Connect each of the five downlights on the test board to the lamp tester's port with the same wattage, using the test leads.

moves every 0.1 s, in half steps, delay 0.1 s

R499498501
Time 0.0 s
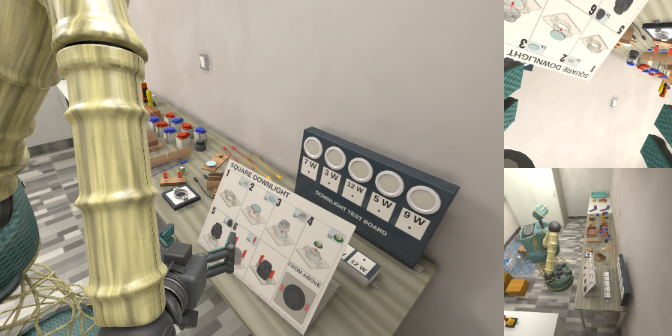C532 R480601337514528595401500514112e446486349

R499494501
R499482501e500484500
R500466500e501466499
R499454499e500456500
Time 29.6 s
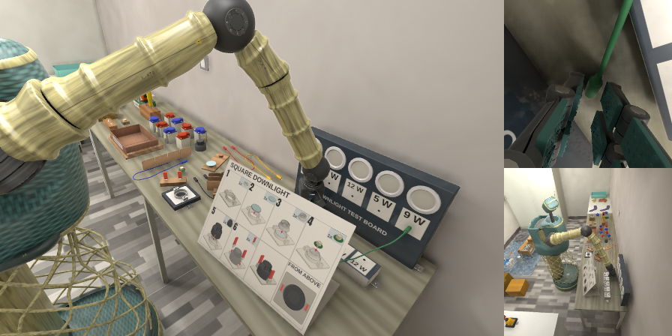C532 R561663442509593535400509501019e489510408

hold
R499496501
R499494501500500500480
hold
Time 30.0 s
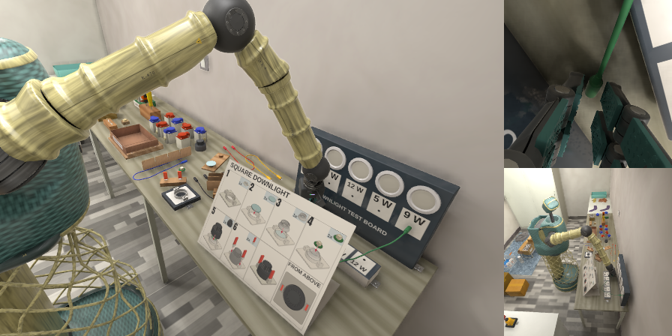C532 R561663442509593535400509501015e488510408

hold
hold
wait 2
R499482501
R499462501e483474508
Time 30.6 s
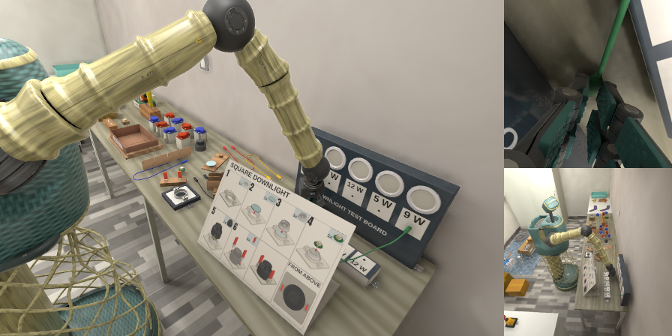C532 R561662442509593535400509501011e488509408

R499436499e470458512
R496420498499496499500
R489420500496478493500
R483428499492458486500
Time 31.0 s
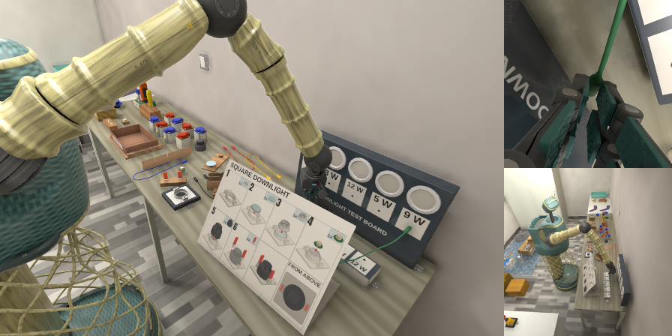C532 R561648442509593535401510498011e481498409

R473446498488440481500
R469462499484426477500
R465474500485416475500
R465482500484414477500
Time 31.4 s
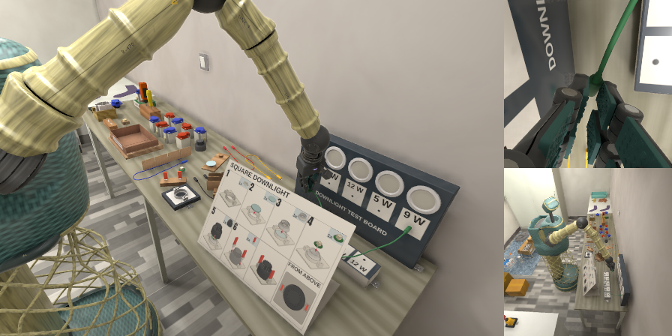C532 R555637442508595530416523450011e476488405

R463488496485414478500
R463490499485412478500
R463494499485412481500
R466494499485412481500e492486488
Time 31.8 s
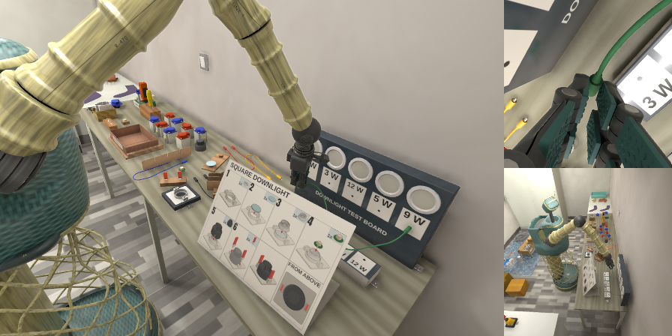C532 R547635442506597524470525408011e474483400

R467498500486412483500e495488489
R469500499486412485500
R472502499488412487500
R475506499488410487500
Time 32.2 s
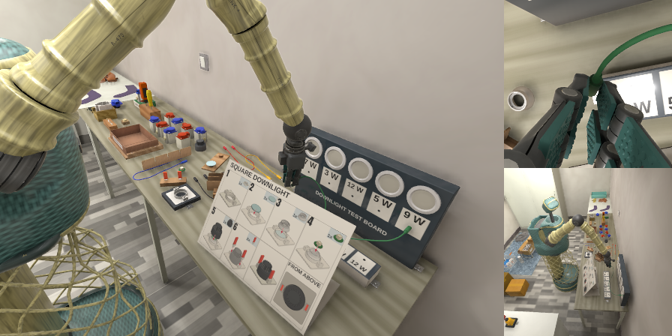C532 R540634441505598518537515408011e474481397

R477510499488410490500
R482514498488412490500
R486518500489410491500
R489522500489410494500
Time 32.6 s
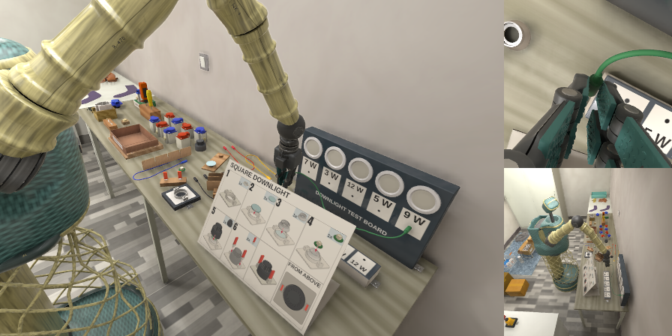C532 R536637441503599511588503452011e477483393

R493528498490410495500
R497534500490412495500
R499534499492414497500
R499534499492418500500
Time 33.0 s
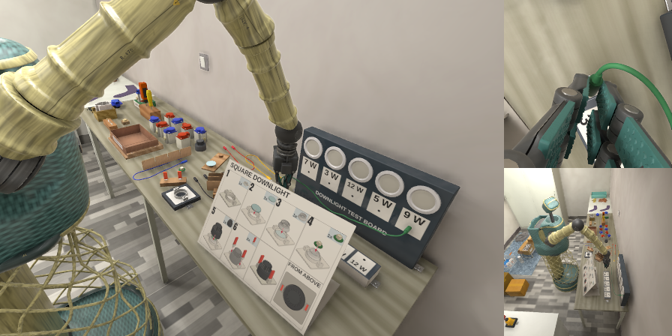C532 R535644441501600505598498518011e484489389

R502532496494430500500
R507530493496446498500
R507526490497466500500
R509524489499482501500
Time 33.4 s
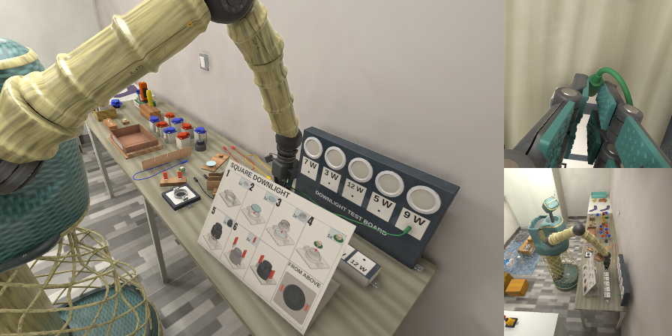C532 R536651440501600501579499562011e490496385

R506514492500492500500
hold
hold
hold
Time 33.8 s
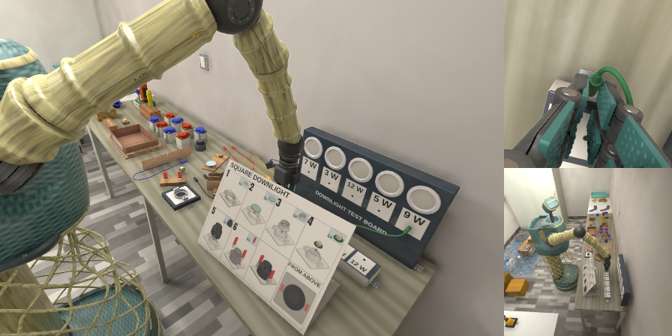C532 R537653438500600501575500566011e491498384

hold
R504508499
R509514497
R509510495
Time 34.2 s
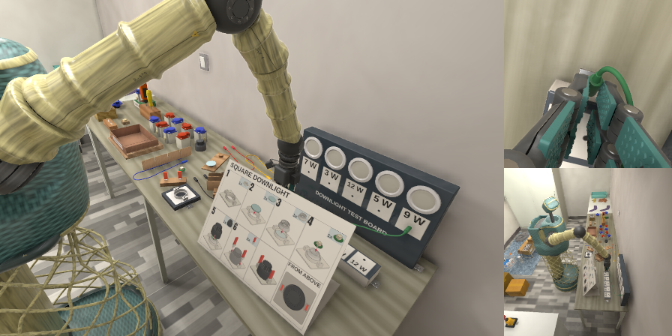C532 R537654438500600500575500566011e492499384

R509502492
R507494490
R507492490
R507492490
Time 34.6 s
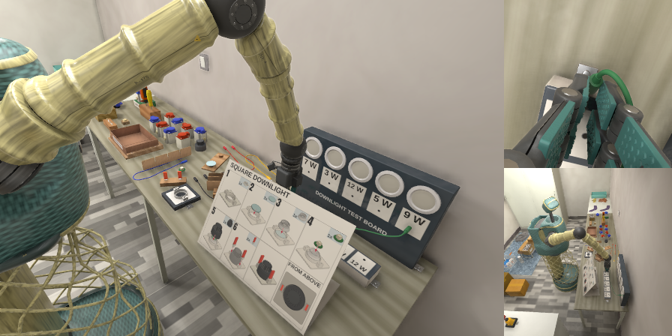C532 R539654437500600501575499566011e492500382

R507492490
R509494489
R510492488
R507482490
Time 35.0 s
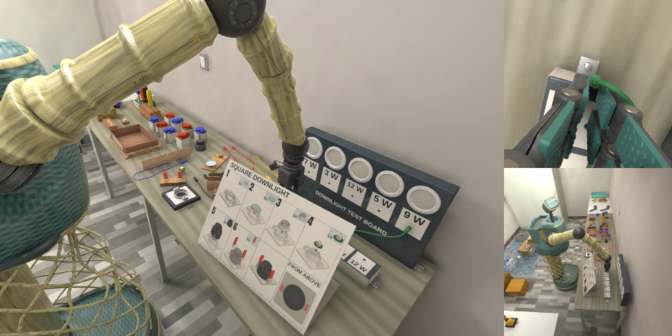C532 R541653435500600501575499566011e493499380

R506466492
R507440488
R518420478
R537418457
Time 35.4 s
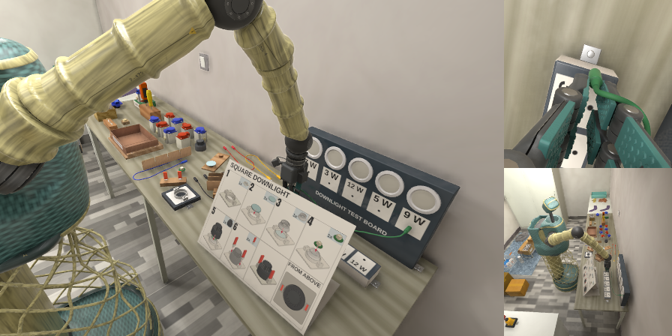C532 R543644432501600501575499566010e489492374

R557430438500500503500
R573458426501500504500
R582482418
R585494415
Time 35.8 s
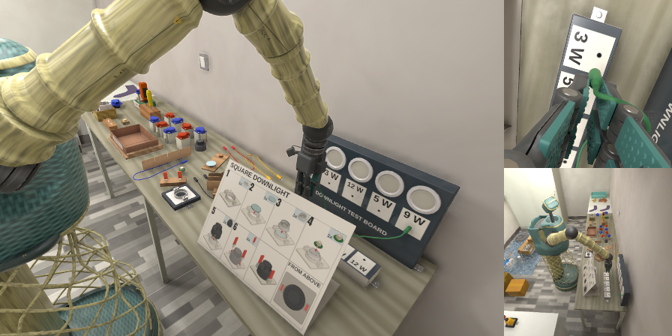C532 R556631418499600501575500566010e491493357

R585496415501500499500
R583496416
R579502418503500500500
R569522430
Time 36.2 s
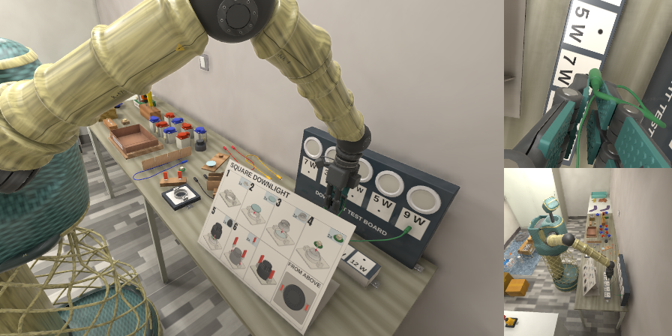C532 R574630400498600502575500566010e496501344

R556546445
R535562467
R516568485
R504556496
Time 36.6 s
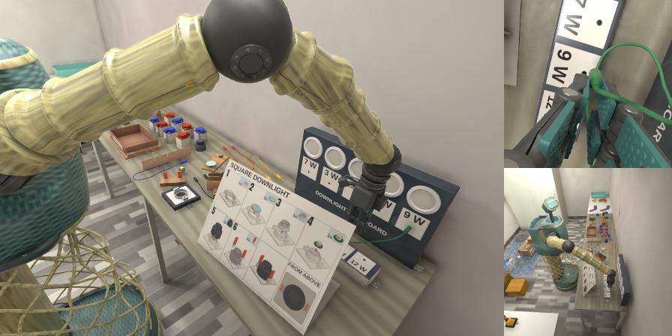C532 R585641388497600503575500566010e501513342

R501538499
R500518500
hold
hold
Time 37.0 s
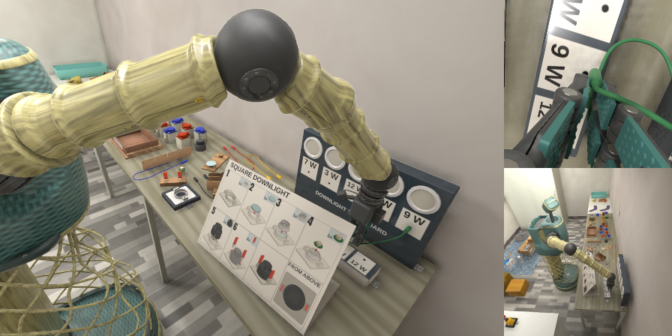C532 R586649388498600503575500566010e503516343

hold
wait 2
R497498503
hold
hold
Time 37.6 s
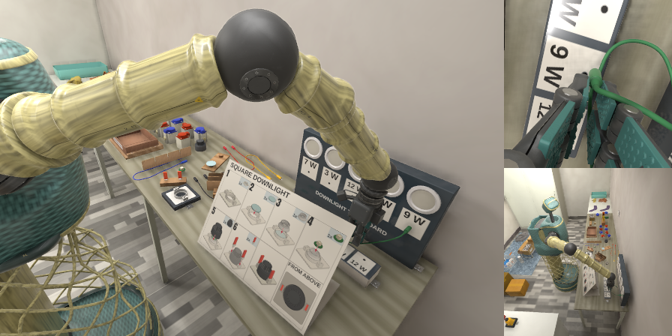C532 R586648388498600503575500566010e503516343

hold
R497502491493500496500
R493506484488500490500
R493506490489500491500
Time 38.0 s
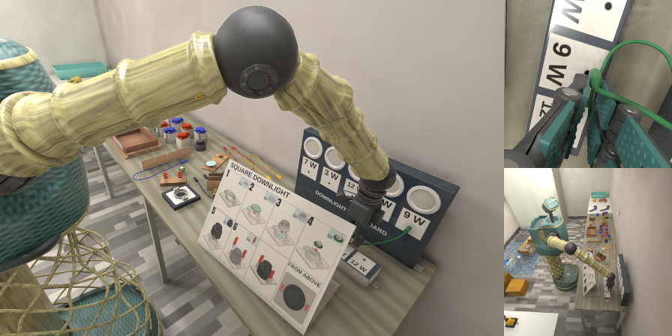C532 R585649386502600499575500566010e502513346

R494508497
R499512501
R500514500
hold
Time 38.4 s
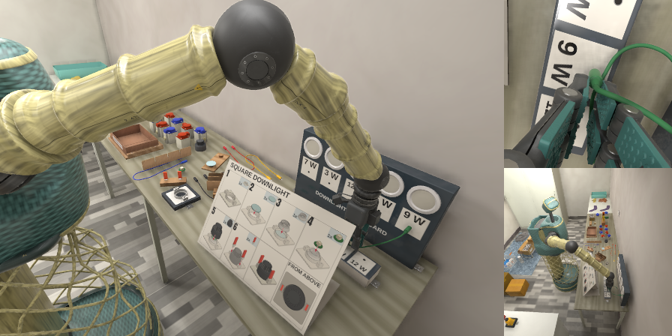C532 R585651386503600496575500566010e502514348

R500506500
hold
hold
R500510500
R500514500503502500500
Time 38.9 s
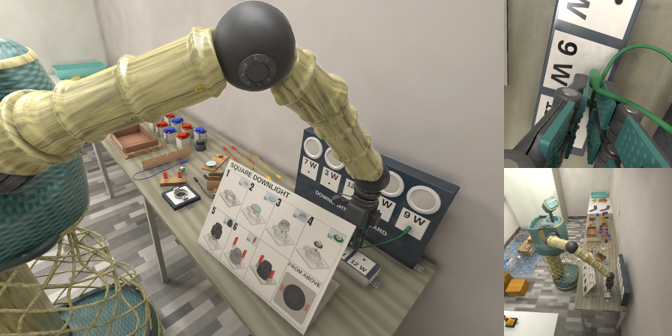C532 R585651386503600497575500566010e502514348

R500520500
R499526499500500500500
R500528500
R499528499
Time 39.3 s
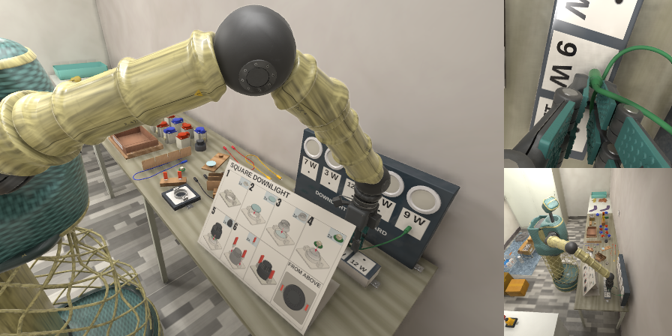C532 R585653386502600498576499566010e503516346

hold
R499528499
hold
hold
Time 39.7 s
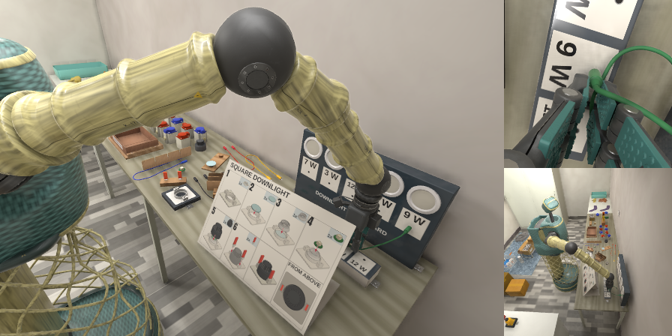C532 R585653386502600499575499566010e503516346

R499512499
R499500499
R499496499
hold
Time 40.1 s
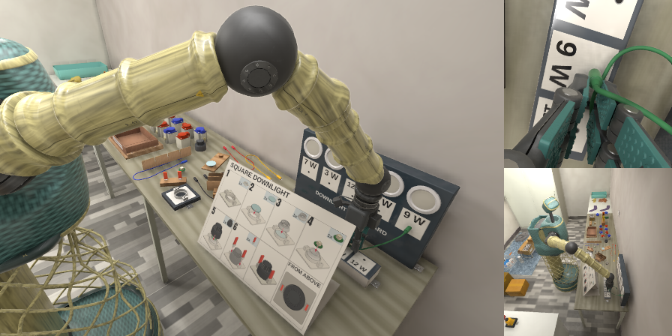C532 R585653386502600498576500566010e503515347

hold
R497496500500500500515
hold
hold
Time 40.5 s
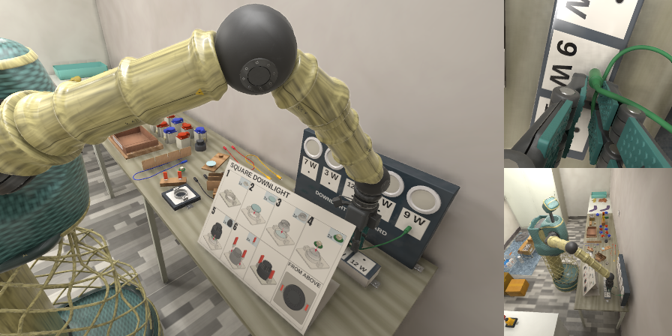C532 R585652385503600498576499565026e503514346

R500498503
hold
hold
hold
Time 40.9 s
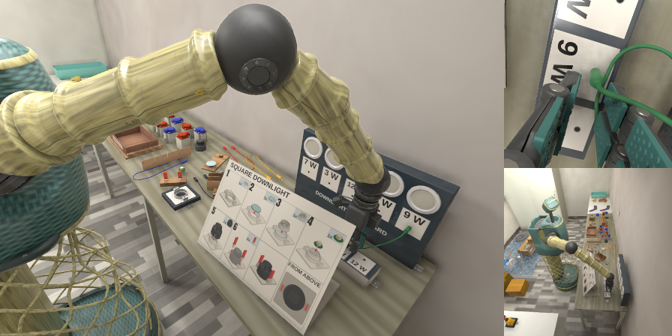C532 R585652385503600498576500565026e503515346

R503484494
R507464490
R507434490
R504410493
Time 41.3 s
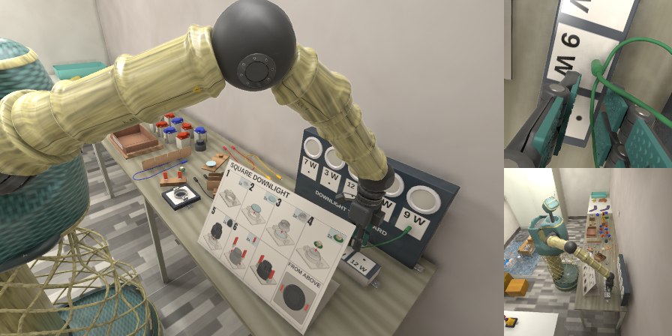C532 R586645384503600498576499565026e501511344

R496390504500506500500
R482388516499518501503
R462412544499540499500
R444446569499562499503
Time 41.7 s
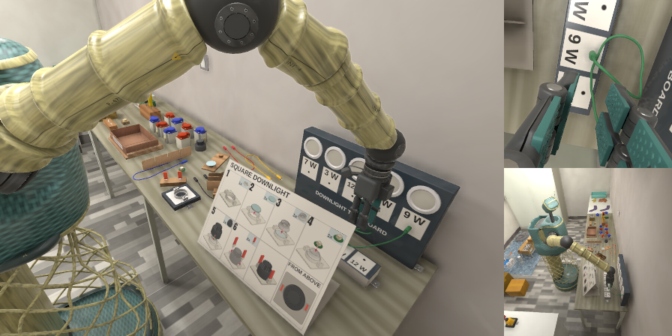C532 R583623388503600498585498553029e493496345

R432474583500574500500
R429492585501576499500
R429500585501578499503
R429500585501578499506
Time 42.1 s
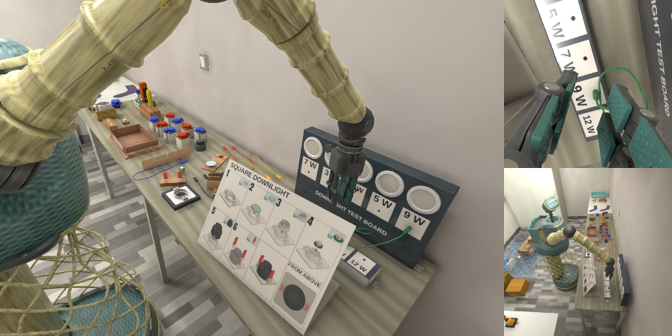C532 R568620406503600497600497499035e484484366

R429500585501576499500
R429500588501578499500
R431502584501578499500
R432504585501576499504
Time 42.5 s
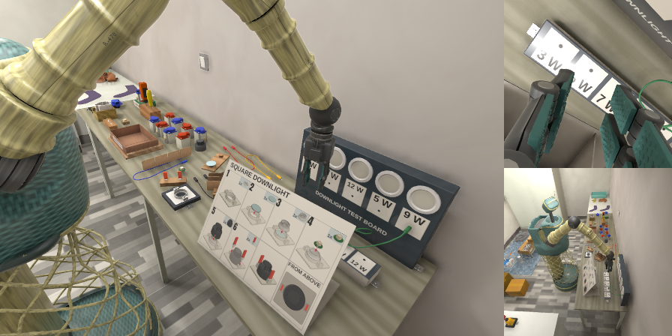C532 R553620425503600497582496443038e473477391

R436504587501576499500
R440506589501576499500
R446508592503576497500
R450510593503576497503
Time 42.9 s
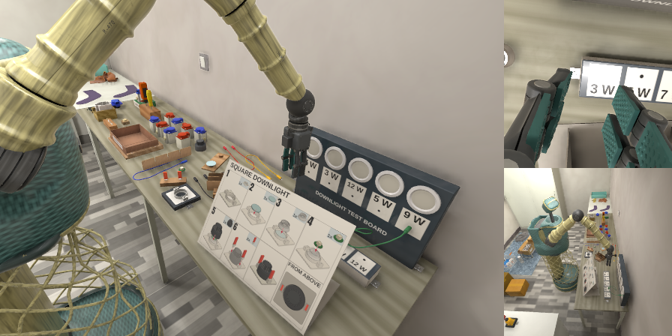C532 R539621444503600497538496408042e459477415

R454514595503578497500
R459518596501576499500
R466522598501574499500
R471524598503574497500e452548583
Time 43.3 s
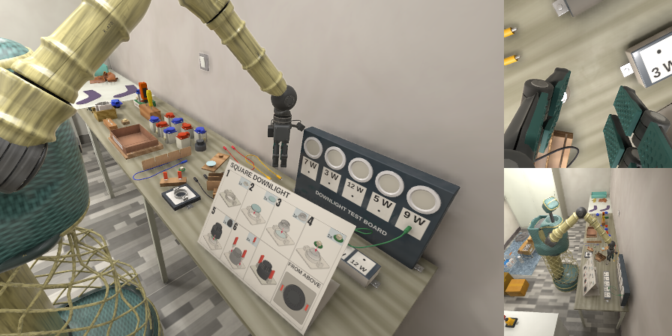C532 R531625465502600496481497402045e446485437

R474526598503574497500e475542556
R477528598503572497500e497536532
R480540593503568497500e512540524
R480556587501562499500e520550525
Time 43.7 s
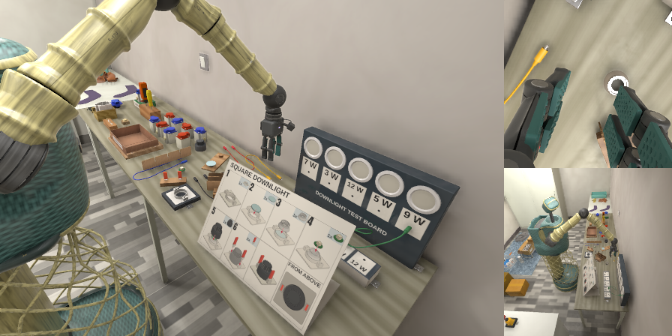C532 R525632487502600496433499426045e443495447

R485570572501548499500e533554515
R488580552501530499500e547552503
R493568528501514499500e547540492
R497548511e540526487
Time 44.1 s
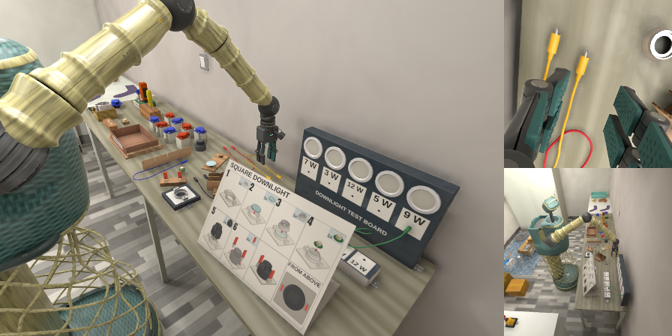C532 R523647499502600495416499445045e451506449

R500524503e524512488
hold
hold
R499500499
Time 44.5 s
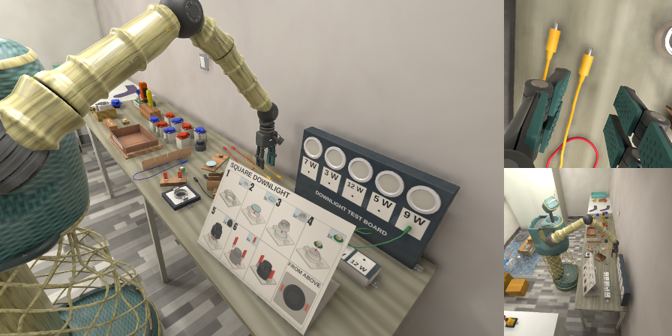C532 R523650499503600496416500445045e454508448

hold
hold
R500502497
hold
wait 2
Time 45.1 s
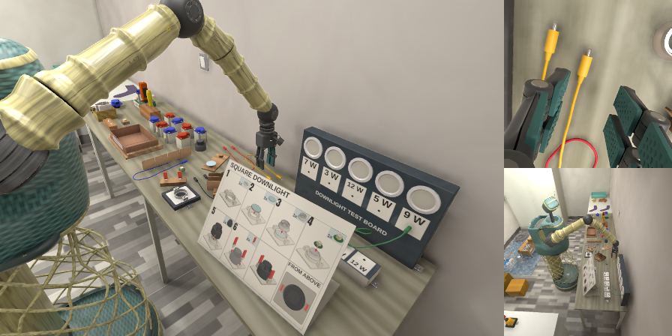C532 R523651499503600496416500445045e455508448

R503516503500500500489
R507536507500502500475
R507556510
R507564510
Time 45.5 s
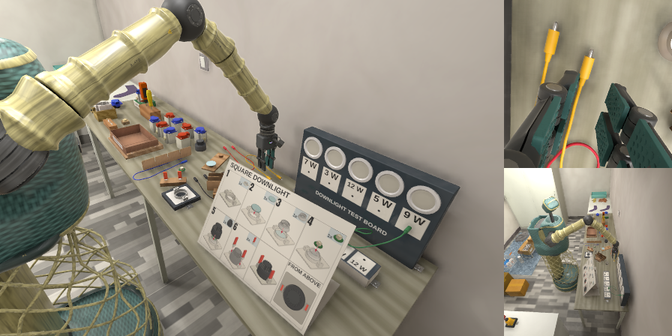C532 R524656500502600496416500446020e457514450

R504552504
R501532501
R500516500
R500508500
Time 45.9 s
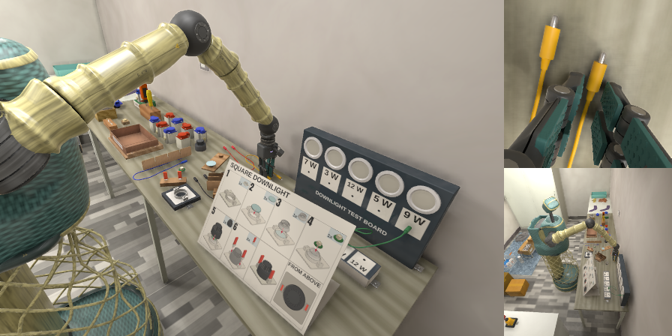C532 R524666501502600496416500446020e459521452

R500502500
hold
hold
R500500500
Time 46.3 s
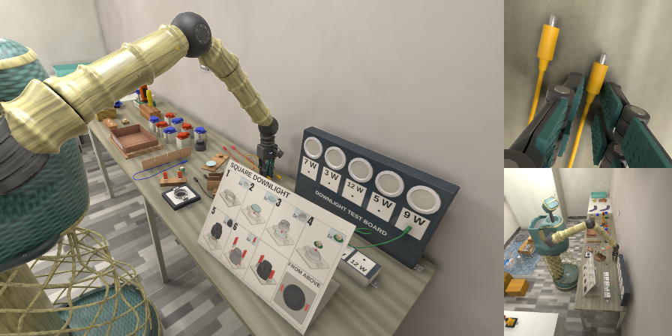C532 R525666501502600496416500446019e459521452

R499498499500500500490
R499498499500500500480
hold
R500498500
